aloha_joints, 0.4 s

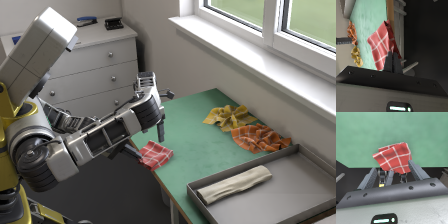R joints 104 0 -106 74 -74 83 56, 460 42 86, 1 -6 -100, 25 -97 6, 86. L joints 30 33 -62 135 6 -82 140, 393 42 11, 69 -30 -66, -60 27 -75, 3. Torso joints 298. Base. Camera 20 -1078 875, 35 79 -50, 90 -44 -5
[0.516, 0.572, -1.081, 2.353, 0.109, -1.437, 2.446, 0.02, 1.821, 0.006, -1.844, 1.284, -1.284, 1.443, 0.970, 0.79, 0.298, 0.000, 0.000, 0.000]

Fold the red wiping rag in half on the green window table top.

[0.445, 0.628, -1.094, 2.387, -0.040, -1.328, 2.489, 0.03, 1.821, 0.006, -1.844, 1.284, -1.284, 1.443, 0.970, 0.79, 0.298, 0.000, 0.000, 0.000]
